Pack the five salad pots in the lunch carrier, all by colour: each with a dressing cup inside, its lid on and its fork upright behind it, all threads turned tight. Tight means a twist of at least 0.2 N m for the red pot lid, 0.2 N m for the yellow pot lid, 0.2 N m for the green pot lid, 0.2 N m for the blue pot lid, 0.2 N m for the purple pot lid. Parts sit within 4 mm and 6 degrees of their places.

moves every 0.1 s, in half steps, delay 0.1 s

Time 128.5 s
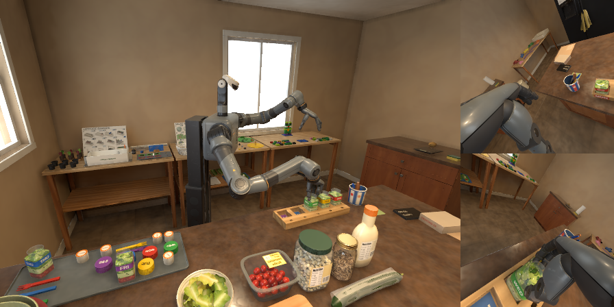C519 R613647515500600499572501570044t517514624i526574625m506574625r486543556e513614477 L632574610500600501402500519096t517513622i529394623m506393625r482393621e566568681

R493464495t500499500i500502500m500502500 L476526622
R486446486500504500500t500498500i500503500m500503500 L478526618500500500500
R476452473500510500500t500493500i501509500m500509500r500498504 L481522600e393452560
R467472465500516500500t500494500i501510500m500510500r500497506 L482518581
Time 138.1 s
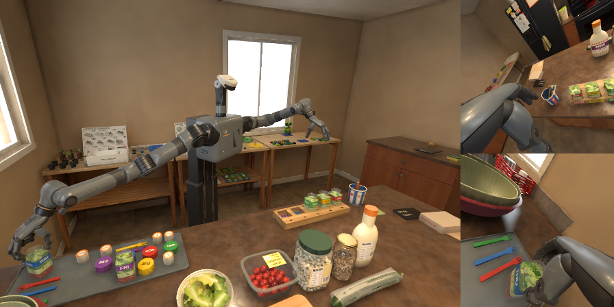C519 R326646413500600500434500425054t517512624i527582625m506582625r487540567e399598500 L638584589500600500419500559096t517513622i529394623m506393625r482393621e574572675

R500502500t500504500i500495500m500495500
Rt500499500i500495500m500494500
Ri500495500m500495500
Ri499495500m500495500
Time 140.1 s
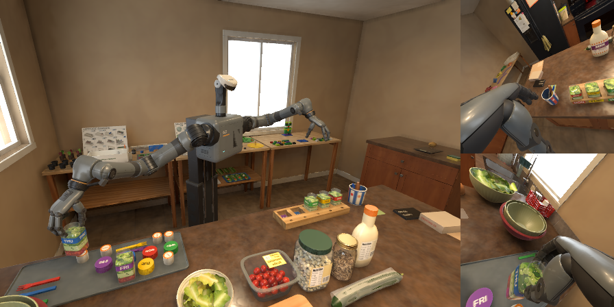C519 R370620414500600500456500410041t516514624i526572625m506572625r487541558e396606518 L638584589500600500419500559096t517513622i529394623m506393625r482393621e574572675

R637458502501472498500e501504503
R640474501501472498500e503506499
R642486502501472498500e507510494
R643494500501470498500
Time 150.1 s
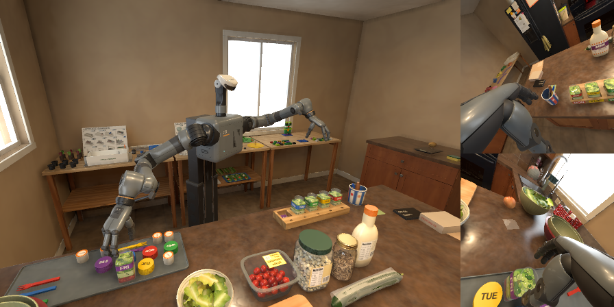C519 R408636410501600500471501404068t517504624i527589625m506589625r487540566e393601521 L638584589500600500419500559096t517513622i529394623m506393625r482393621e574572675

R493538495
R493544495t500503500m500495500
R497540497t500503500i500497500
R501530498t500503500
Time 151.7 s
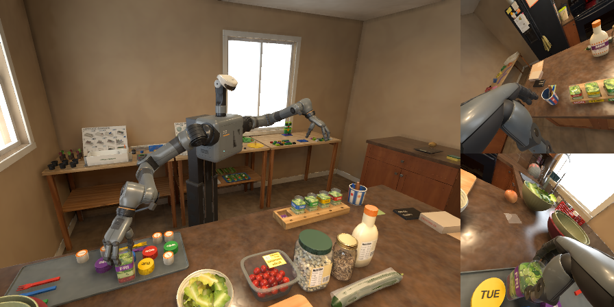C519 R407647409500600500471500404047t517514623i526578624m506578625r487540566e395605521 L638584589500600500419500559096t517513622i529394623m506393625r482393621e574572675

Ri500496500
Rt500503500i500500501m500498500
Rt500509500i500498500m500495500r500500499
Rt501515498i500495499m500492499r500500497
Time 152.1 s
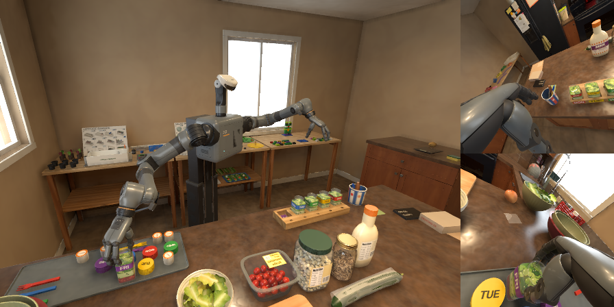C519 R407647409500600500471500404046t517514624i526575625m506578624r487540566e395605521 L638584589500600500419500559096t517513622i529394623m506393625r482393621e574572675

Rt501516498i499493499m500493499
R500484500t501516497i499490498m500492498r500500497
R503454499i499489498r500500497e489480495
R517426500499494502500e484472496
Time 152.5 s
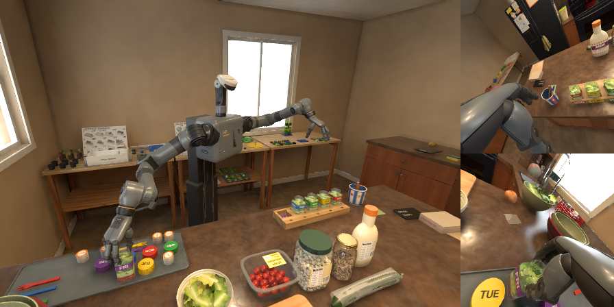C519 R407643409500600500471500404041t516517623i526575625m506575624r487540562e394603521 L638584589500600500419500559096t517513622i529394623m506393625r482393621e574572675

R543408507499486502500r500500497e486468488
R573406511500480500500e500494483
R599412512500476500500t502516498r500500497e509508471
R616428513500474500500
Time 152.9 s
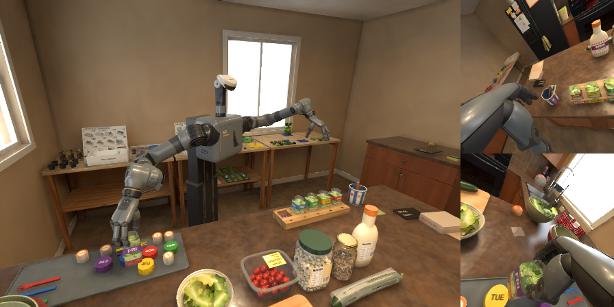C519 R418627411500600500481499402041t516517623i526574625m506575624r487540560e393600519 L638584589500600500419500559096t517513622i529394623m506393625r482393621e574572675

R626448515500472500500
R633468518501470498500t503516497r500501499
R638484517501468498500
R638496517500468500500e515488448
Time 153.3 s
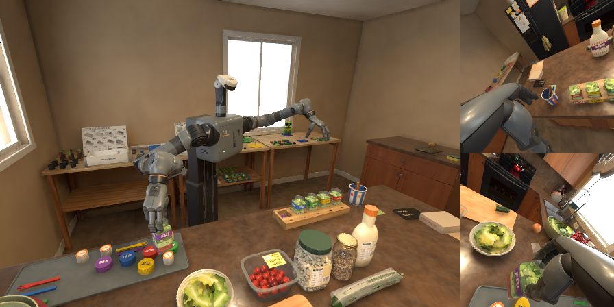C519 R449617415500600500505500400041t517517624i526574625m506575624r487541558e396600508 L638584589500600500419500559096t517513622i529394623m506393625r482393621e574572675

R640500518500466500500r500501499e517484442
R640498518501464498500e524484436
R639498520501464498500e530482432
R636498525501464498500e534476432
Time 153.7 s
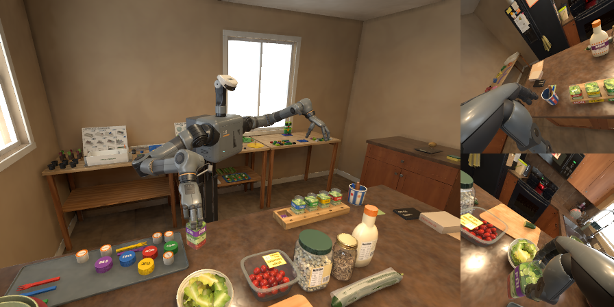C519 R475617419499600500527500404041t517517623i526574625m506575624r487542557e400597499 L638584589500600500419500559096t517513622i529394623m506393625r482393621e574572675

R635498534501464498500
R634496542499462497500
R631496549499462497500
R629498559501462498500
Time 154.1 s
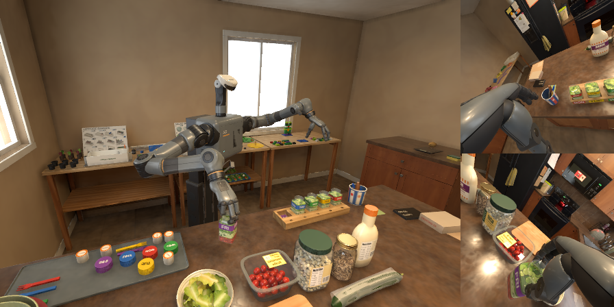C519 R504618427499600500552500415041t517517623i526574625m506575624r487542557e408591484 L638584589500600500419500559096t517513622i529394623m506393625r482393621e574572675

R624498566501464498500e555456438
R619498574501466498500
R613496583501466498500
R608498590502468496500
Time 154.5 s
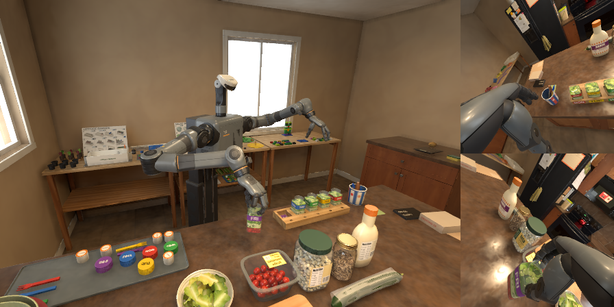C519 R529618443498600500572501431041t517517623i526574625m506575624r487542557e420582471 L638584589500600500419500559096t517513622i529394623m506393625r482393621e574572675

R603502596502470496500
R596512604501472498500
R590524608501472498500
R582534611501474498500
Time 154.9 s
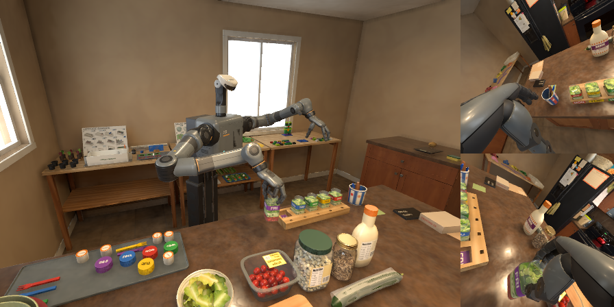C519 R550620464499600500585501448041t517517623i526574625m506575624r487542557e438586463 L638584589500600500419500559096t517513622i529394623m506393625r482393621e574571675

R578538612501476498500
R573540612501478498500
R570542609501480498500
R560542591501484498500
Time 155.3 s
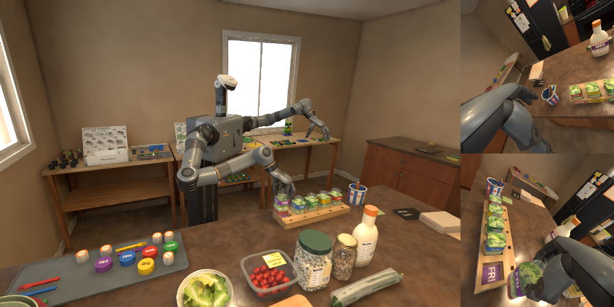C519 R568630490499600500594501465041t517517623i526574625m506575624r487542557e463601464 L638584589500600500419500559096t517513622i529394623m506393625r482393621e574571675

R543544565501488498500
R524534538501492498500t500516497r500501500
R507516514
hold
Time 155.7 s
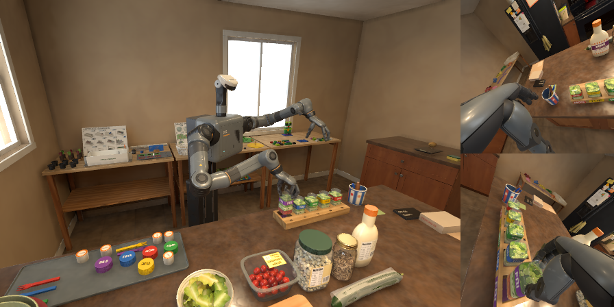C519 R574637500500600501596501471041t516517623i526574625m506575624r486543557e470606467 L638584589500600500419500559096t517513622i529394623m506393625r482393621e574572675

R498500499
hold
R499502502502502501500
R499508502502506501500
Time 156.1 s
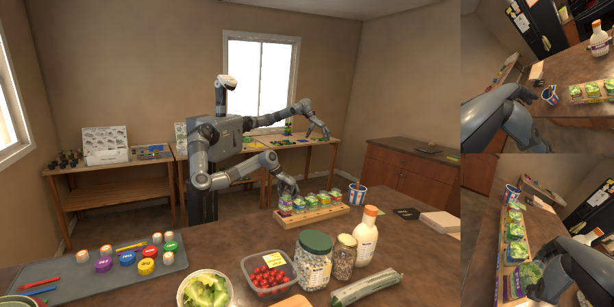C519 R574637500500600501596501471041t516517623i526574625m506575624r486543557e470606467 L638584589500600500419500559096t517513622i529394623m506393625r482393621e574572675

R498510504502508501500t503516498
R497510503502506501500
R498512499
R500520500
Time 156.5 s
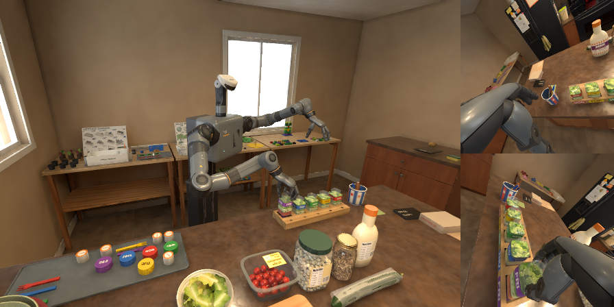C519 R573640500499600502594501467041t517517624i526574625m506575624r486543557e470608468 L638584589500600500419500559096t517513622i529394623m506393625r482393621e574572675

R500526500
R500526500
R500524500
R499522502
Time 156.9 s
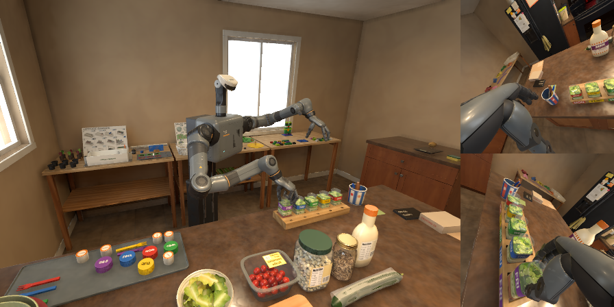C519 R573645500499600502594501467041t517517624i526574625m506575624r486543557e469609469 L638584589500600500419500559096t517513622i529394623m506393625r482393621e574572675

R499514502
R500506500
hold
R498500499
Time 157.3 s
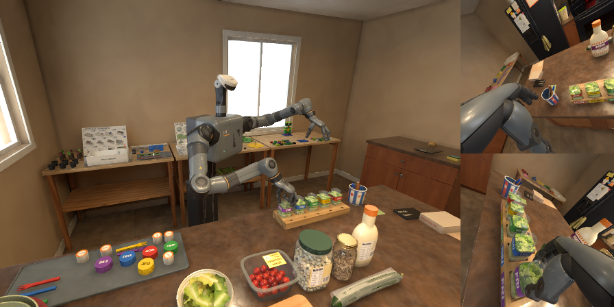C519 R573647501499600502594501467041t517517624i526574625m506575624r486543557e469610470 L638584589500600500419500559096t517513622i529394623m506393625r482393621e574572675

hold
Rt501508499i500495500m500497500
Rt499500500i500499500m500499500
R500496500t500499500i500501500m500501500
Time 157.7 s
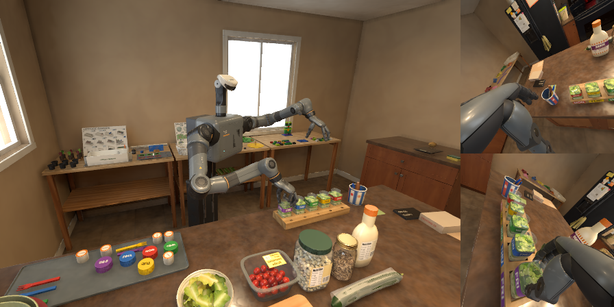C519 R573647501499600502594501467042t517517624i526575625m506575624r486543557e469610470 L638584589500600500419500559096t517513622i529394623m506393625r482393621e574572675

R500492500t500499500i500502500m500502500
R497474497t500499500i500502500m500503500
R490448492500502500500t500498500i500503500m500503500
R476442475t500492500i501508500m500508500r500498504e479470478
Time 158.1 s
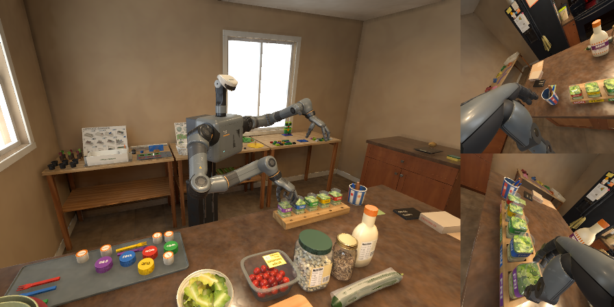C519 R573642500499600502594501466047t516514624i526578625m506578624r486543557e469609469 L638584589500600500419500559096t517513622i529394623m506393625r482393621e574572675

R451458452500504500500i501509500m500508500r500498506e445464475
R427480429500506500500r500498507e407460479
R411494412500506500500r500499505
R400500401500506500500r500499504
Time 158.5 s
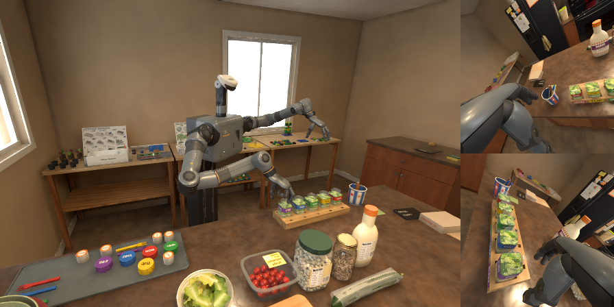C519 R559636486500600502593501463063t516507624i527586625m506586624r487541564e451600464 L638584589500600500419500559096t517513622i529394623m506393625r482393621e574572675

R399502398500508500500
R398504400500510500500r500500502
R398504400499514502500t500501500
R407504410499516502500e424380527
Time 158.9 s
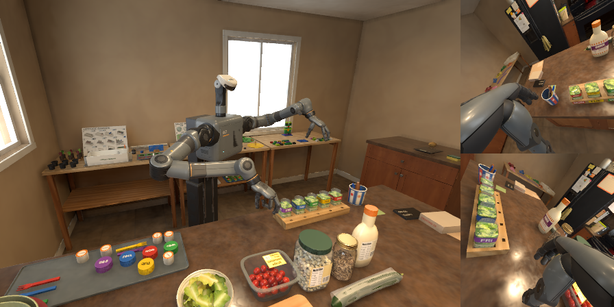C519 R537637464500600502590501456063t516507624i527586625m506586624r487540567e425580467 L638584589500600500419500559096t517513622i529394623m506393625r482393621e574572674

R424502428499514502500e453390526
R435502443500514500500e457450532
R430504443500516500500e444522542 L501500503
R405506435499522502500e430554560 L499500502
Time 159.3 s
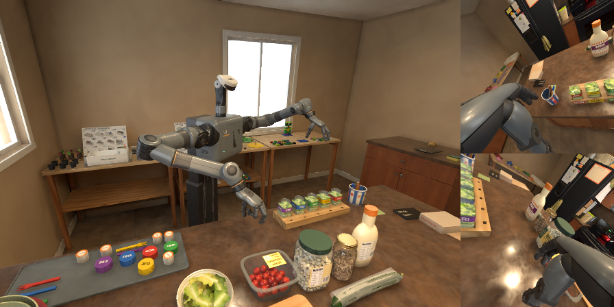C519 R523637450501600503585501447063t516507624i527586625m506586624r487540567e414569474 L638584589500600500419500559096t517513622i529394623m506393625r482393621e574572675

R380504429499530502500e423548577 L498498499
R366504432497536501500
R366504441497538501500 L498498499
R366504454499542502500e451554594
